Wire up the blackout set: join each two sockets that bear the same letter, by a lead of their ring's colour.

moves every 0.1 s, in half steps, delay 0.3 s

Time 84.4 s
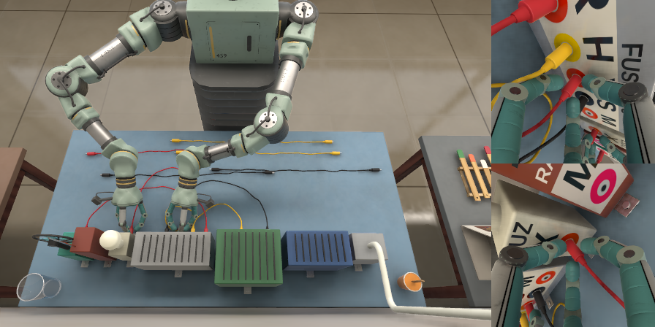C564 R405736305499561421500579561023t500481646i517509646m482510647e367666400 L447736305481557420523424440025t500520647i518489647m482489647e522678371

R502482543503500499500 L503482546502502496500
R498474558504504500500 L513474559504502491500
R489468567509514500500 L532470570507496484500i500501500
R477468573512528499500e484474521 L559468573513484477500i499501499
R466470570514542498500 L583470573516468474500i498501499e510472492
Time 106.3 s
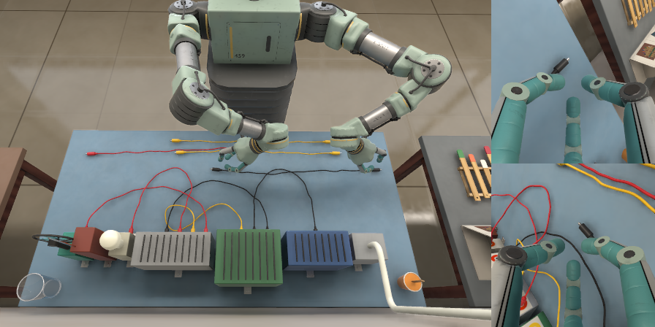C564 R484728364432573501573568500023t500480646i517510646m483510647e466645366 L618728364568573499573432499024t500520646i517491646m482490647e630650395

R470554504501512518500e522558501 L532552506499496482500e491558491
R474552504501514518500e521562503 L528552506498496481500e489558491
R482550505502508514500e510572502 L520548505
R486540502e495562502 L511538505499500493500
R490530502499500502500 L505528504
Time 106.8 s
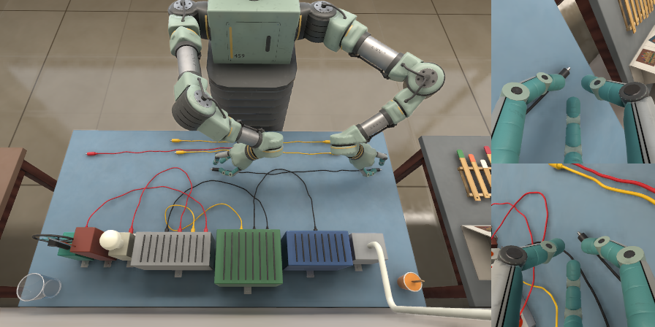C564 R478738365426567505566575495023t500480646i517510646m483510647e468655366 L625738364575567501567425500024t500520646i517491646m482490647e629659394

R494518504 L500516504
R497508503 L497506501
Li500499500m500499500
Rm500501500 L499500502
R499500502
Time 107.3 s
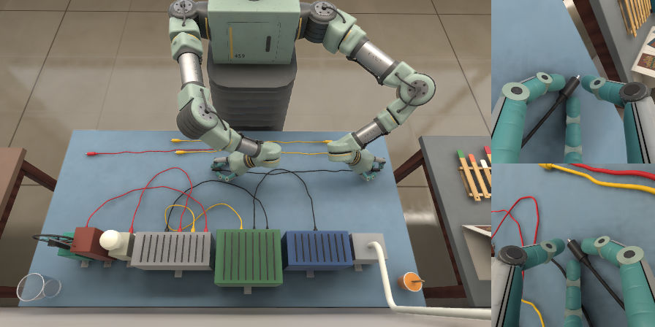C564 R476745365423563508562578494023t500480646i517509646m483509647e468663366 L627745365578563501563422501023t500520646i517491646m483491647e628664393

Ri501502501 Li500498501
Rt500504500i497500501m504499500 Lt500496500i497499501m503500501
R498502504t500505500i496499500 L498502504i496500501m504500501
R497504503i496499500m505499500 L498504504t500496500i495501500m505501500
R497504501t500505500i495499500m505498500 L498504504t500496500i495501500m505501500
R497504501t500505500i500502500m500502500 L499504502t500496500i495500500m505501500
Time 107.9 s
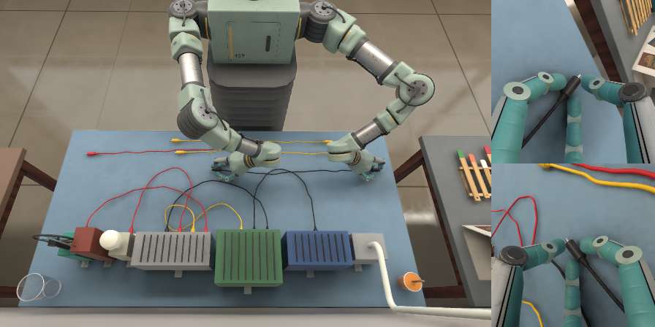C564 R476746365423563508563578493017t500483646i515507646m485507646e468663366 L627746365577563501563423501018t500517646i516493647m485493647e628665393

R497504501t500503500i499502500m501501500 L501504503t500496500i500497500m501497500
Rt500501499i495500498m505500498 L501502503t500499499i496499498m504499498
R499494502t500504497i491498496m509497496 L500494504t500497498i492501497m508501497
R499484502t500506496i488497495m512496495 L498484504t500494496i488503495m512503495
R501470503 L497468503
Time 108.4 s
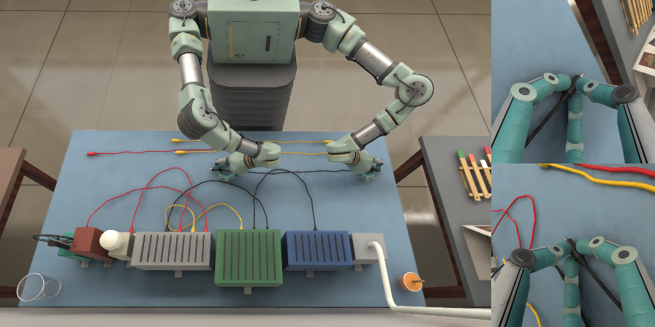C564 R476746365423563508563578493011t500488646i514504646m487504646e468664366 L627746365577563501563423501011t500512646i514496646m487496646e628665393

R503460503 L495458502i488504494m512504494
R501468503t500504498 L494466504
R499480502m511497494
L497492503t500497499
L497496501
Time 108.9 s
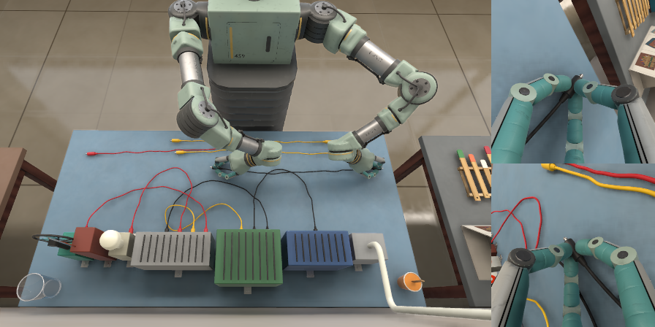C564 R476741365423563507563578493008t500490645i513504646m488504646e468659366 L627741365577563501563423501008t500510644i513496646m488496646e629661394

hold
Lm512503494
R499494502 L497492501i488503494
R500480500t500503499 L498478499
R506464492500494500500 L495462491500506500500
R521448479500478500500 L491448481500518500500
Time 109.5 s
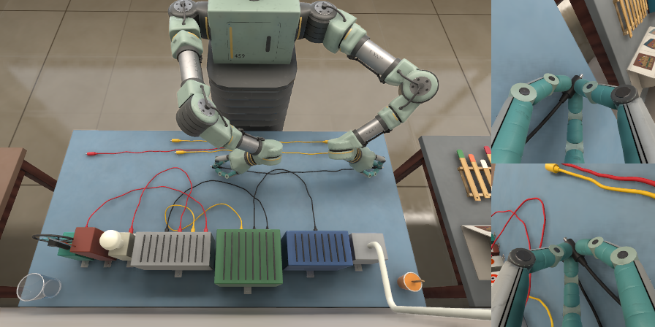C564 R476741365423563508563578494008t500490645i513504646m488504646e468658366 L626741365577563501563423501008t500510645i513496646m488496646e629661393

R537446467500460500500t500503498i488496494e524472505 L485442467500534500500
R552450458500444500500e532484506 L481448456501548498500
R563462454500436500500 L478460452501556498500
R568472452500432500500 L476472452501558498500
R570480453500432500500 L473480453500558500500
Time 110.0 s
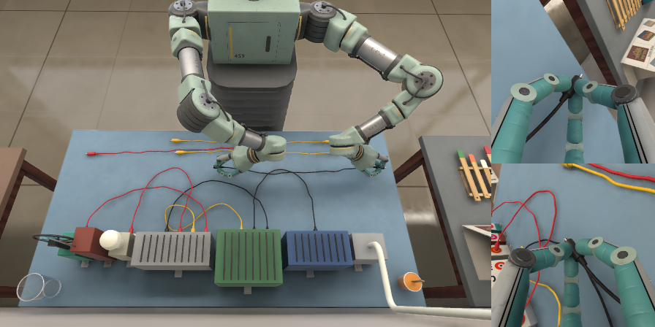C564 R481733360422563496563578503008t500490645i513504646m488504646e472652366 L625733360577564492563423493008t500510645i513496646m488496646e631656396

R570486453500432500500 L472484452500558500500
R570490453498432499500m511498495 L471488454498560499500
R572494454498430499500e486560498 L469492453498562499500
R574498453496430498500t500503499e475574497 L469496453500562500500
R577500452495430496500e466574498 L468496450500562500500
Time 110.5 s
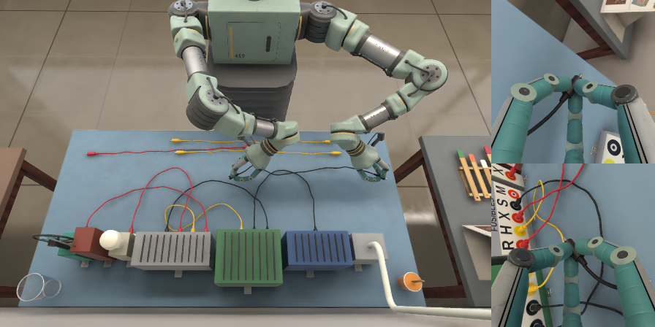C564 R496728348434563460553578533008t500490645i513504646m488504645e476654367 L620728348566563460554423467008t500510645i513496646m488496646e636659402

R581504449494432493500e464580501 L467500447500564500500
R582504445493432490500i488497494 L468502446498566499500
R586508442492434488500 L465506442498568499500
R583512439492436483500 L466510440498566499500m513503493
R582516436492440479500m512497494 L465514438497564501500
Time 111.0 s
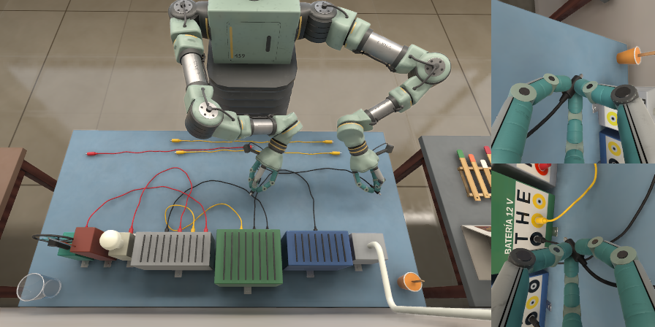C564 R515728336464563431532578554008t500490645i513504646m489504646e469669367 L613728336542563435533423446008t500510645i513496646m488496646e641659410

R575520433493448477500 L470518436496558500500i487503494m513502494
R559522433495462478500 L475522436496546500500
R535524437498480481500 L483526437497530501500m512502494e475504458
R516522446500492485500 L490522445t500498499e473508457
R503518460i487497494 L497514459e477502463
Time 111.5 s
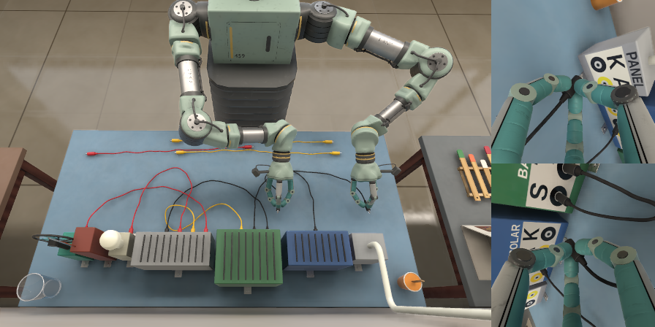C564 R534732322505561421517578561008t500490645i513504645m489504645e463677368 L605731322507562422505421439008t500510645i513496646m488496646e642659411

R498508475 L497506477m513503494
R498504490499500497500 L500500491498500499500
R498498499t500502499
L499496502
hold
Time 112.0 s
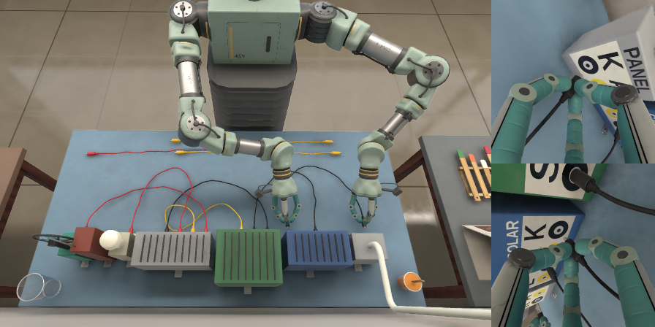C564 R538736312514560421519576562008t500490645i513504645m489504645e463678368 L603736312500561421500421439008t500510645i513496646m488496646e638659405

hold
R502502496498500499500 L496500494
R507504490 L492504488
R507504484 L494504480
R503500479498502499500 L495502478
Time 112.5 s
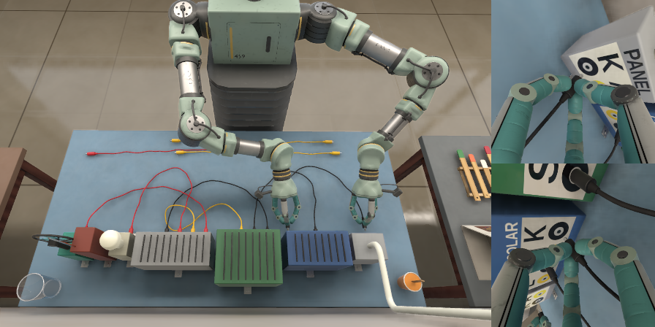C564 R538736311514559421520577561008t500490645i513504645m489504645e463679368 L603736311500561421499421439008t500510645i513496646m488496646e638660405

R498498479 L497498479
R497498483i487498494 L497496483
R498498486 L498496486
R497496488 L499496488
R498496490i487497494 L498496490
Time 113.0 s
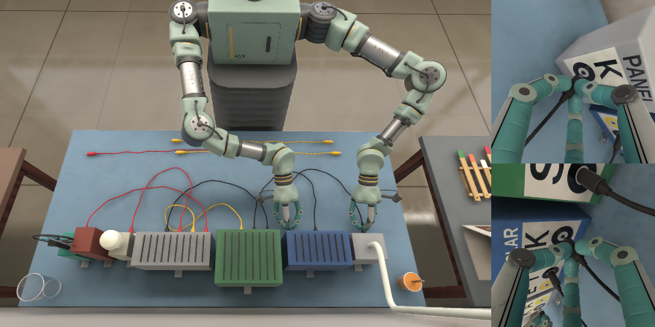C564 R539737307514559420521577560008t500490645i513504645m489504645e465679369 L602737306500561421499421439008t500510645i513496646m488496646e635660401

R496494489 L498496490i487503494m513502494
R494496489 L499496488
R492496488 L499496488
Ri488496494 Lm513503494
R495496491499500502500 Lt500499500
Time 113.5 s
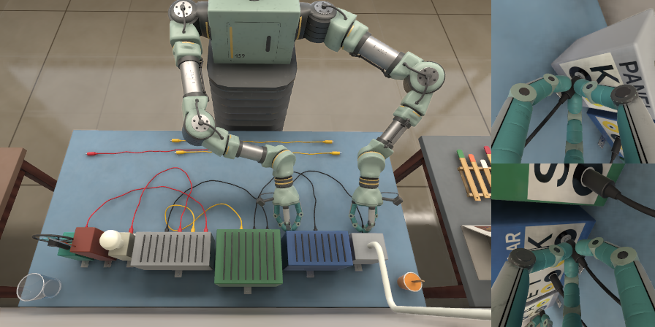C564 R539737305514559420520577560008t500490645i512505645m488504646e466679369 L602737305500561421499421439008t500510645i512496646m488495646e634660400

R494496493
hold
hold
R492498488t500504498i482493490m517493490 L499494488t500496498i482507490m518508489
R490498482t500506497i480491488m520492488 L498492481t500494497i479508488m521509487
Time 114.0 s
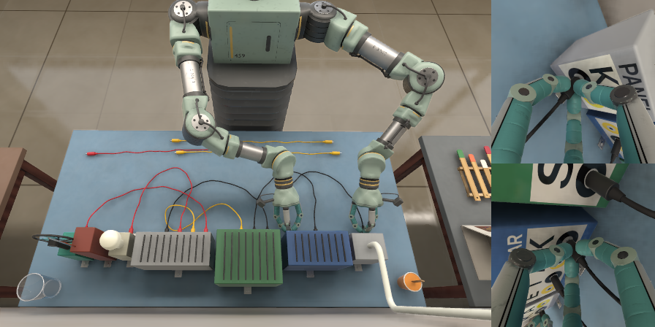C564 R539737305514559421520577561008t500491645i513505645m488505645e466679369 L602737304500561421499421439008t500509645i512495646m488495646e634660399

R490496478 L499492478i479508487
R491496476i480492487 L499494478
R490496478 L498492479i480508488m520508488
R490496478i479492488 L499492478
Ri480492488 Lt500497498
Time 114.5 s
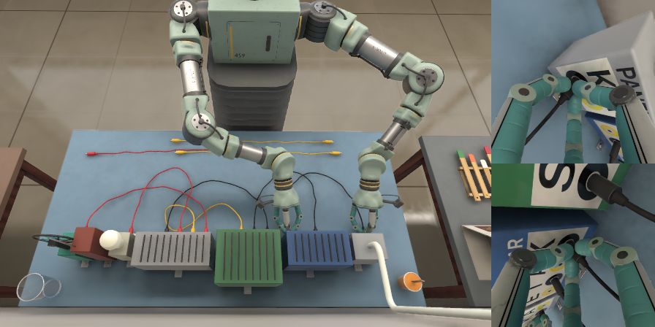C564 R539737303515559421520577561006t500492644i512504645m489505645e466678369 L602737303500561421500421439006t500507644i512495645m489495645e633660398

Lt500493495i482509489m518509489
R489498480t500503498
Lt500494496
Rt500507495i482492490m518491489
Rm518491490
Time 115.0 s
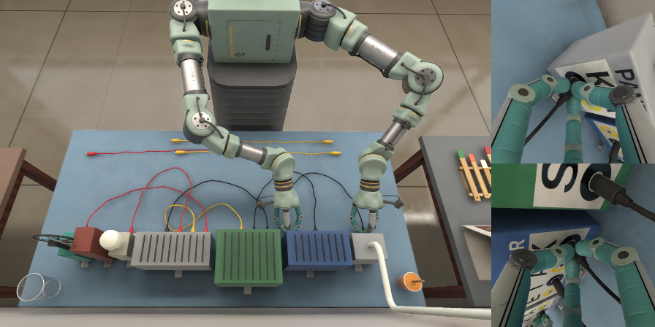C564 R539737303515559421520577561006t500493644i512505645m489505645e467678369 L602736302500562421500421438005t500505642i512494645m488494645e632659397

R491496487t500507496 L499494488i482510490
R495498502t500506497 L497496501
R498498510 L498498508
R498498510m519491489 L498496508
L498496505t500493496m518508490
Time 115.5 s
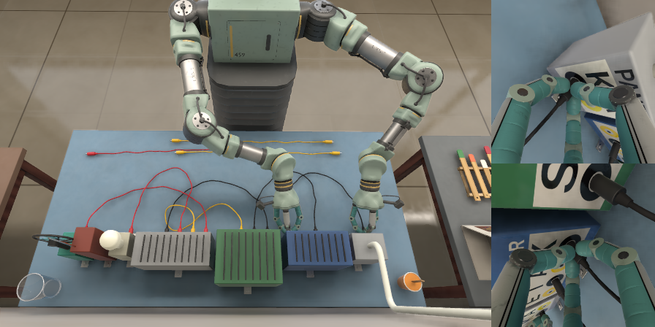C564 R539737303515559421520577561005t500494643i512505645m489505645e466678369 L602736303500562421499421438005t500506642i512494645m488494645e632660397

Li482507490
Rt500508495
R496496505m519493489
Rt500504498i490496495m511496495 Lt500495498i489504495m510504495
Rt500501500i499500500m501500500 Lt500499500i499500500m501500500
Rt500499500i501501500m499501500 Lt500501500i501499500m499499500
